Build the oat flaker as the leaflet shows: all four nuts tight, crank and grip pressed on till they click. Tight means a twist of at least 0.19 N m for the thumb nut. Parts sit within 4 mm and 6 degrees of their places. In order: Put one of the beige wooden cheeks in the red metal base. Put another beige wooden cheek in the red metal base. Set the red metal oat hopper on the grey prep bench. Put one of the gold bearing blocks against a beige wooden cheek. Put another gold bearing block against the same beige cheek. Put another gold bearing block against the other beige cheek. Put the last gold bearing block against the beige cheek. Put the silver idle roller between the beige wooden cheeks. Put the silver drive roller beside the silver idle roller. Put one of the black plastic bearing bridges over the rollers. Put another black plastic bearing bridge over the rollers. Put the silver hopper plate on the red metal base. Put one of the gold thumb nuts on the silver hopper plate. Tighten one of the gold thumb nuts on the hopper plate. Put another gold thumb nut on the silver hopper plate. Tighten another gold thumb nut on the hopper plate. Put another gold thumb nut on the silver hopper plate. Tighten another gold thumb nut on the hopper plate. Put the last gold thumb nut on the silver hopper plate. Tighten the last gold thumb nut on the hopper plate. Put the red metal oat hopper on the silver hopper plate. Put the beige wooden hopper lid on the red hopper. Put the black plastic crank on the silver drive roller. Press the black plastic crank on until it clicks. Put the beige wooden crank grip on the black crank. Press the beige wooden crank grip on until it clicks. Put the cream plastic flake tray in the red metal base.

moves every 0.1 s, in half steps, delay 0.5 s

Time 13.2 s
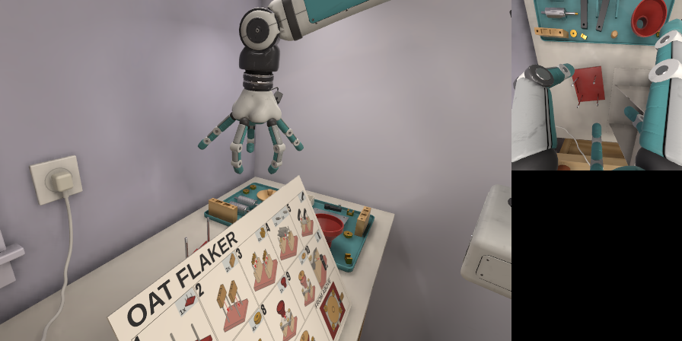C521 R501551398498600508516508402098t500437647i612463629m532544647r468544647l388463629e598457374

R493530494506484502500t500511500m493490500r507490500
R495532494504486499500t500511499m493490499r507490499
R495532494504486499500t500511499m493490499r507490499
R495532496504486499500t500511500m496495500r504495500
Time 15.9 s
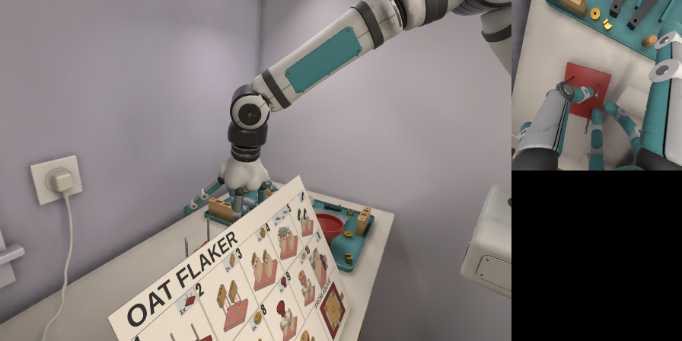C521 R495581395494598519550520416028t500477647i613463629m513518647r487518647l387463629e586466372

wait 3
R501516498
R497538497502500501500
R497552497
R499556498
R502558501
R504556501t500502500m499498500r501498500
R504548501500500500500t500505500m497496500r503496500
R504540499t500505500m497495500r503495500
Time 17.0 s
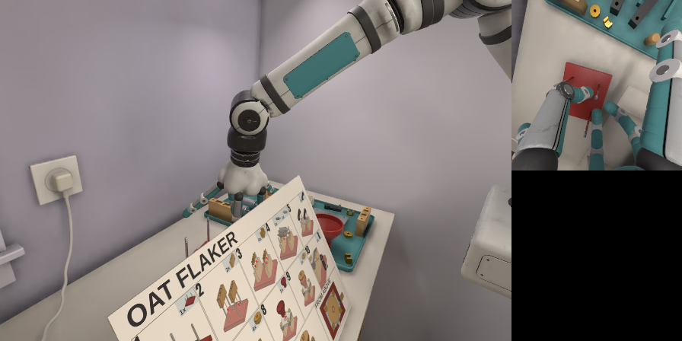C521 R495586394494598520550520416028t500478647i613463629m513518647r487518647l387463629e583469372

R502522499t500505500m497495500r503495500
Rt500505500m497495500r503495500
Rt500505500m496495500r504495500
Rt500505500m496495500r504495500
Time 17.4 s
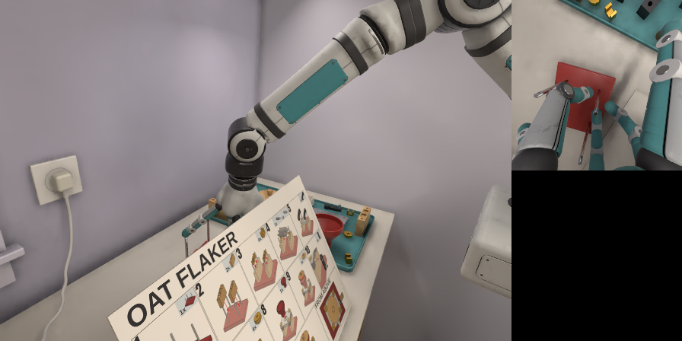C521 R495599394494598520550520416027t500478647i613463629m512517647r488517647l387463629e577474373

Rt500505499m496495499r504495499
Rt500505500m495494501r505494501
Rt500505500m495494501r505494501
Rt500505497i499501501m495494497r505494497l501501501
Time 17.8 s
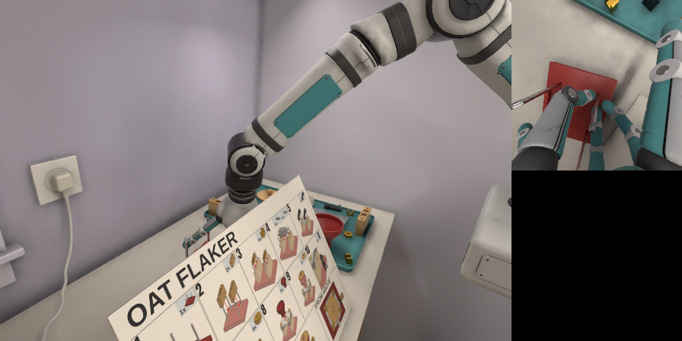C521 R495603394494598520550520416012t500486647i613463629m508511647r492511647l387463629e576476373

Rt500515489i496502504m490487487r509487487l504502504
Rt500523481i494502505m486481479r514481479l506502505
R501498504t500525481i494502505m486480480r515481480l506502505
R497496512t500523482i494502505m486481482r514481482l506502505
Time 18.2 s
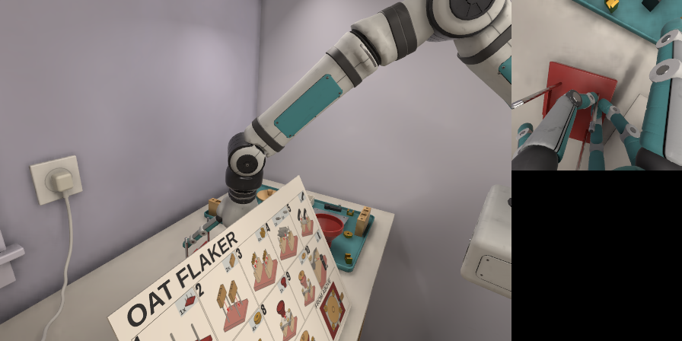C521 R495603394494598520550520416004t500490647i613463629m506508649r494508649l387463629e576476373

R491494518i494502505l506502505
R486494525499500502500t500520485i494502505l506502505
R483496530t500519486i494502504m485478481r514478481l506502504
R482496534t500519485i494502504m484479481r514478481l506502504
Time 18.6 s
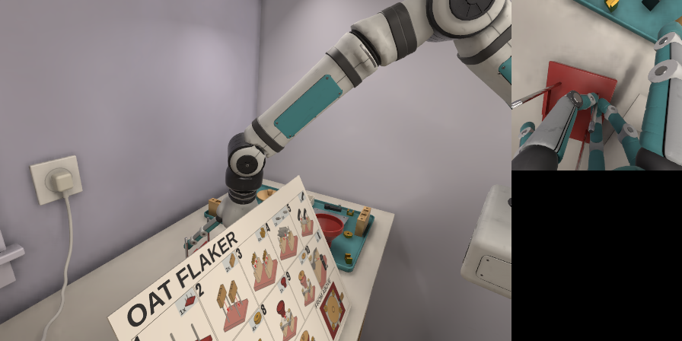C521 R494604394494598520550520416000t500492645i608465634m505506647r495506647l392465634e576476373

R479496536
R489498524t500514489i495501503m484485484r516483484l505501503
R491496516r516483484
R497496510t500492506i516495488m495501502r503500501l484495488
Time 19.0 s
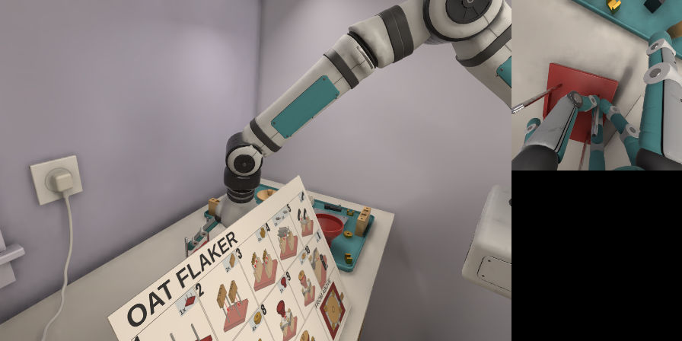C521 R494604396495598519551519416002t500495643i602467638m507509648r495510648l398467638e575478375

Rt500494506m494499503r505498503
Rt500496505r505497502
Rt500500502
R502494501t500505497i501499499m491492495r508491495l499499499
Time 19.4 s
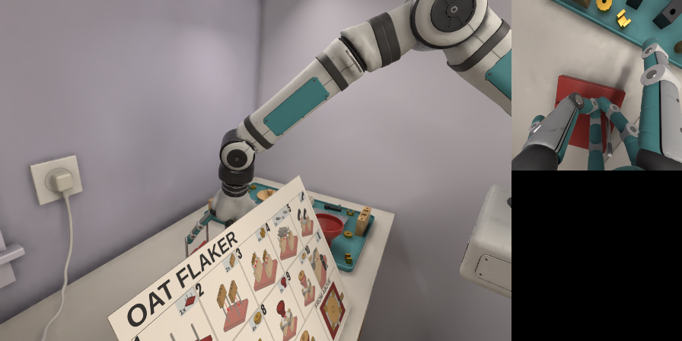C521 R489604403494598519550520416000t500499641i596469642m508503646r493505646l404469642e573480377

R502474501t500503498i496501504m493495496r507494496l504501504
R502450499
R502434499i495502504m493496497l505501504
R504428501t500503498r506496497
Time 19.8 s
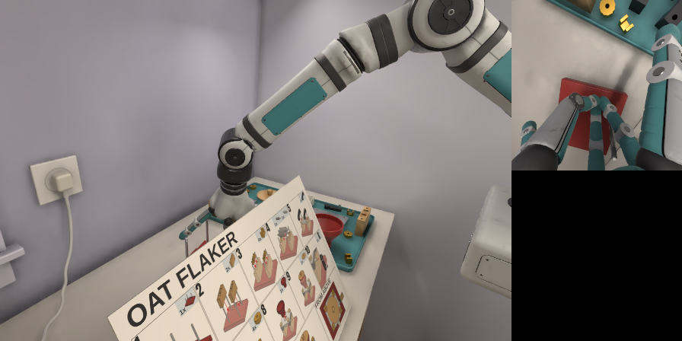C521 R489604404494598519550520416000t500494647i612464630m507505651r494506651l388464630e573480378

R508428502500504500500t500498499i500500499m497502500r502501500l500500499
R517434505498512501500t500488500i504498496m503509499r497508499l496499497
R544448515496526505500t500480501i506498495m508517498r490518497l494498495
R571464527494540507500t500483500m509518498r490517498
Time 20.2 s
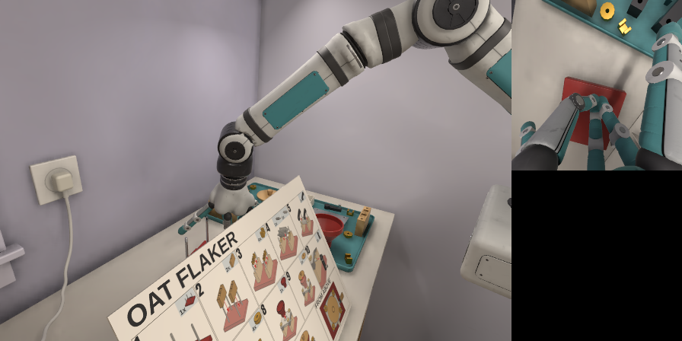C521 R489595403493598520550520416000t500493647i608465634m506502650r494503650l392465633e577476377

R590478535493552508500t500491500m510518500r489517500
R596488536491560508500m505508499r496507499l499500499
R594496534491564508500
R589498532491566508500
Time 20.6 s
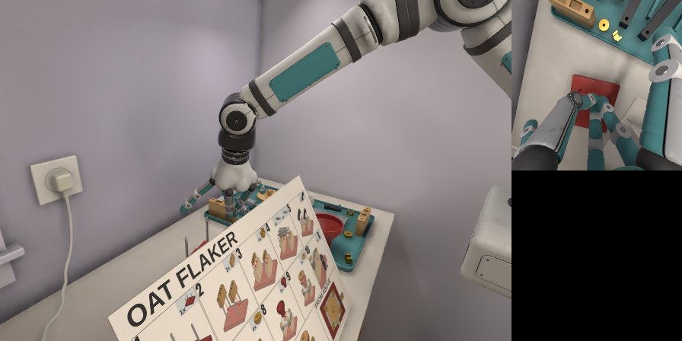C521 R491583404494598519545520413004t500486646i609465632m507504650r493505650l390464632e584468377

R583500530492566506500
R581500530492566506500
R579502529492566506500
R577502529494566507500
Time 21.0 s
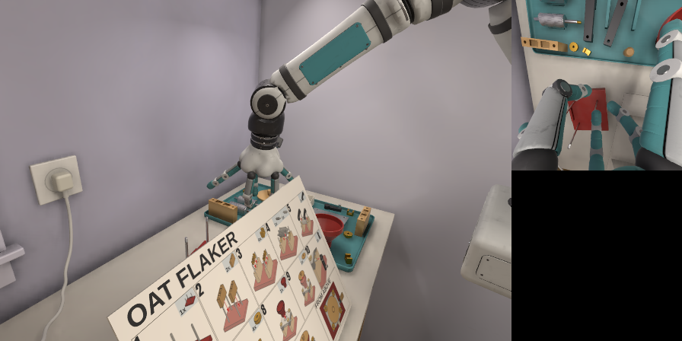C521 R510579411494599516506516401038t500473647i613463629m516522648r484522648l388463630e597459379

R575502528494564505500
R575502528493564504500
R575504528493566504500
R577504529493566502500
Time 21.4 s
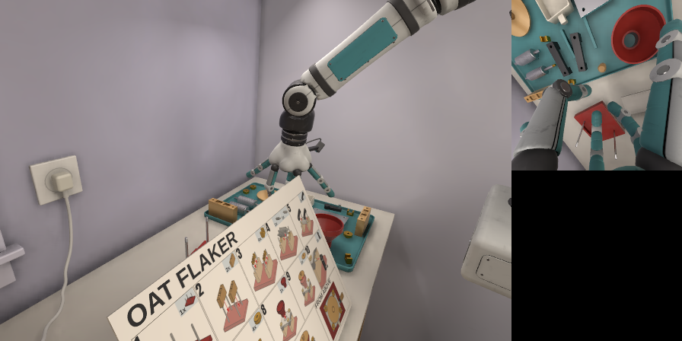C521 R528579418496599512457509410037t500473647i613463629m516522647r485521647l389464631e606454381

R577504529493566502500
R579506529493566502500
R583508530496566501500
R587510532496566501500
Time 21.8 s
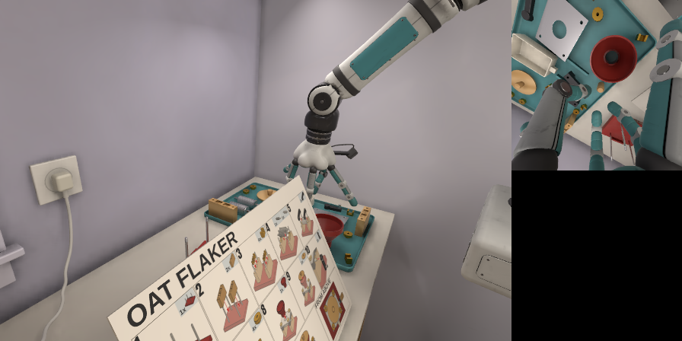C521 R543580424497600509419503441037t500473647i613463629m516522647r485521647l389464631e614451382

R592514535494566500500
R596520536494564498500
R589532532496556499500
R576540526498546499500
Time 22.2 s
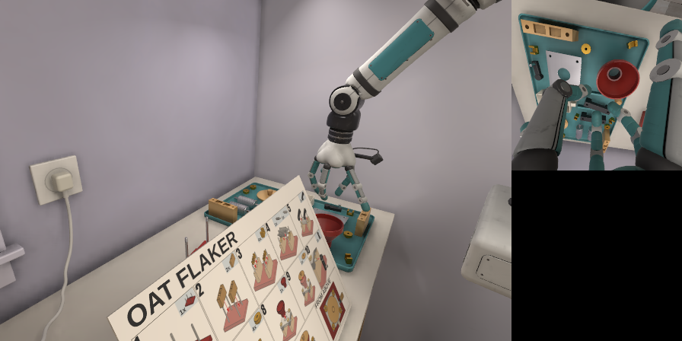C521 R560582430498600505401499487037t500473647i613463629m516522647r485521647l389464631e621449383

R549544516499528498500
R521540508499514498500
R504524501
hold
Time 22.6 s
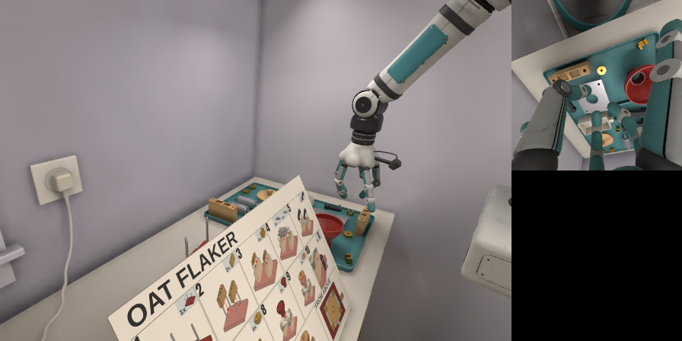C521 R581587438499600501408499539037t500473647i613463629m516522647r485521647l389464631e626448386

hold
hold
hold
hold
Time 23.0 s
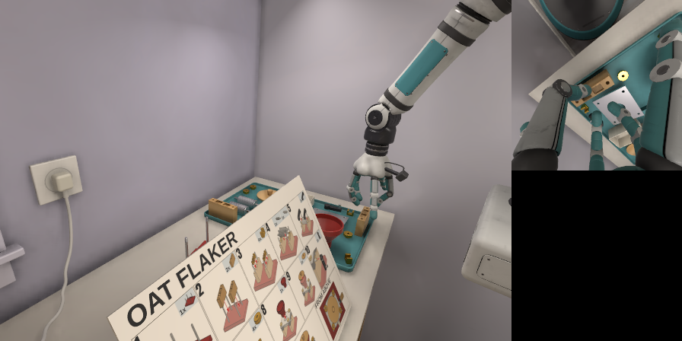C521 R588595440500600499414501552037t500473647i613463629m516522647r485521647l389464631e624451392

hold
R500500500
hold
hold
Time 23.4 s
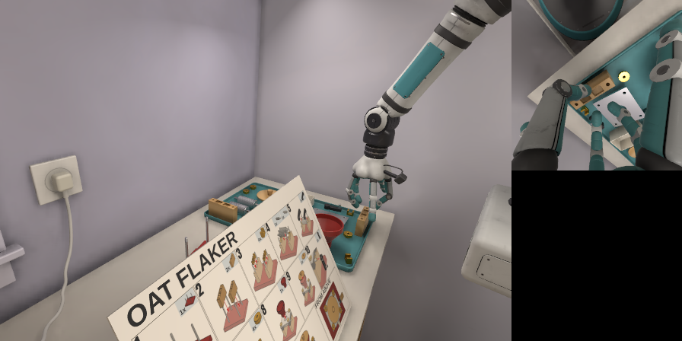C521 R587595440501600500414501551037t500473647i613463629m516522647r485521647l389464631e624451392

R502498499
hold
R502506501
R501520502
R503534505501500502500
R503540503
R502538501t500504500m497496500r502497500
R502532501t500505500m496495500r503496500
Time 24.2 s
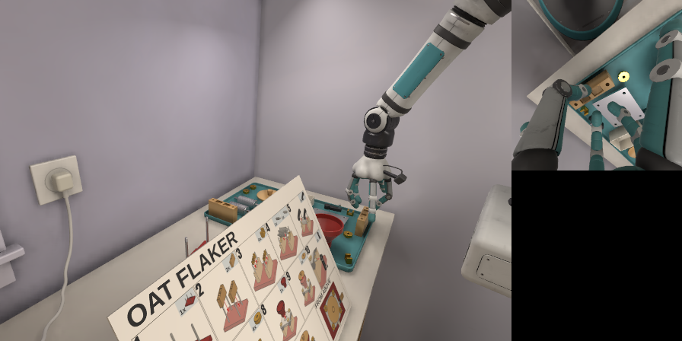C521 R587595440501600500414501551037t500473647i613463629m516522647r485521647l389464631e623451392

R502522501t500505500r503496500
Rt500505500m496495499r503496500
Rt500505500m496495500r503496500
Rt500505500m497495500r503496500
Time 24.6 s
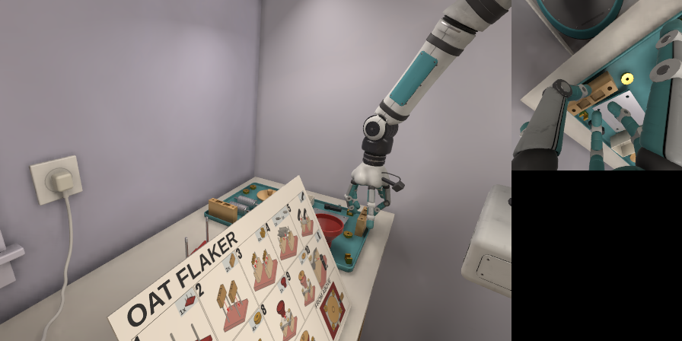C521 R587603441500600500414500551037t500473647i613463629m516522647r485521647l389464631e619454398

Rt500500499m500499500r503495500
Rt500504497m498496497r502497498
Rt500510495i496501504m495493495r504494496l501500501
Rt500515493i494502505m493490494r505492494l504501504
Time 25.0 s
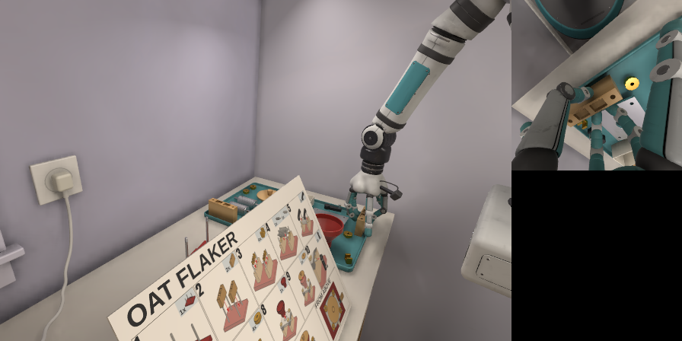C521 R587607441500600500414500551025t500479647i613463629m512516647r488517647l389464631e618456400

Rt500515492i494502505m494490494r506491494l507502506
R502498499t500514493i494502505l507503506
Ri494502505m495489494r505491494l506502505
R502486499i494502505l505502504
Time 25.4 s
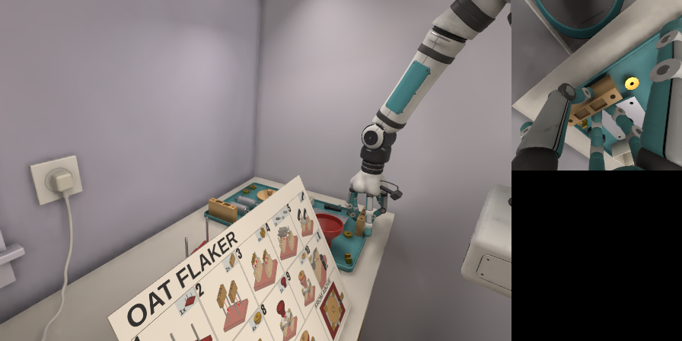C521 R587607441500600500414499551020t500481647i611464631m509514647r490514647l389464631e618456400

R502464501500498500500i494502504r504490495
R497436497500490500500
R491414495500480500500
R478404489500472500500i495502503m496489494r503490495l501500501
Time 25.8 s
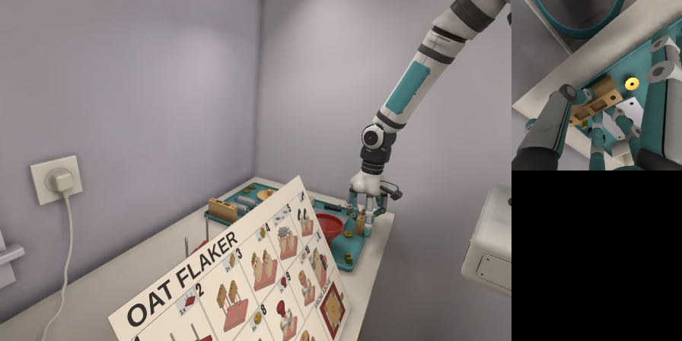C521 R587607441500600500414499551019t500482647i605466636m509514646r491514646l396466637e618456400

R461406482500468500500
R441418474500462500500i494502503
R426434468498458499500
R414450465498456499500
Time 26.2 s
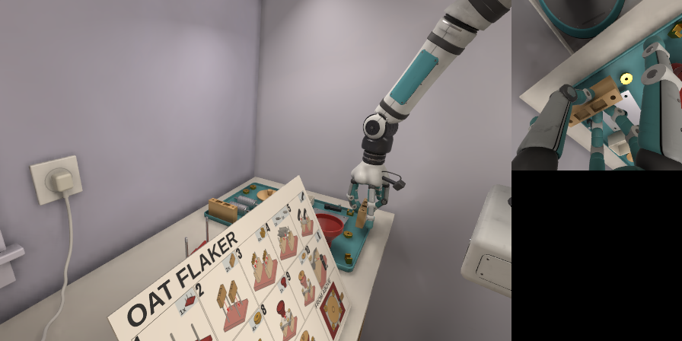C521 R586595441499600501411499545019t500481647i599468640m509514646r491514646l399467640e624451392

R409462461500454500500i496501502m497489495r503490495
R407470460499450502500
R407474460499448502500
R405480460500448500500
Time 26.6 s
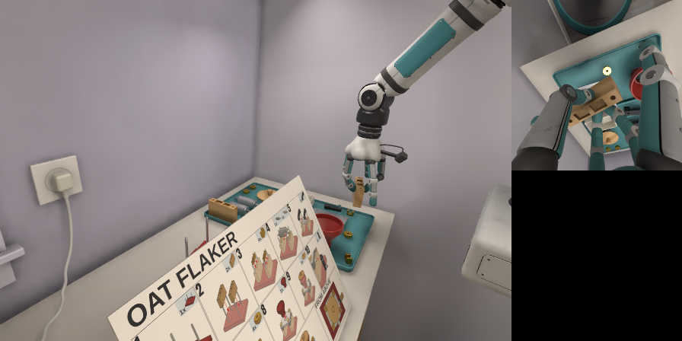C521 R574577436500600501402500519019t500481647i593470644m509514646r491514646l400467640e628447381

R404484457500448500500
R404486457499448502500t500514492m498488494r502490495
R405488460499448502500
R405490460499450502500
